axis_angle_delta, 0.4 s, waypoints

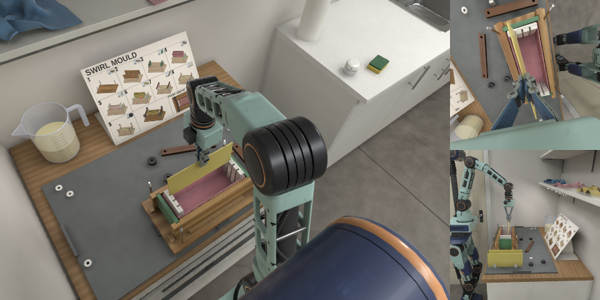R 433 -94 234, 0 0 -100, -100 0 0, 2. Base. Camera -1 222 1052, 42 -39 -82, -60 -80 8

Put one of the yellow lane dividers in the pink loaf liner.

position: 0.0 0.0 -4.2; gripper: 0.0
base: 0.0 0.0 0.0
